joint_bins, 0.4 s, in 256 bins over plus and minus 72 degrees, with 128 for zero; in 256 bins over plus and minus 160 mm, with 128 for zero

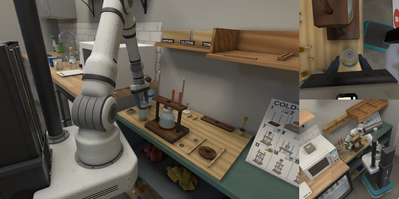R joints -51 27 118 -18 44 136, 368 299 122, 8 -24 -97, -94 -33 0, 57. Torso joints 491. Base. Camera -2 -472 520, 43 81 -40, 89 -46 4

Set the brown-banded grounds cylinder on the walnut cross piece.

128 121 128 130 134 125 105 128 128 128 128
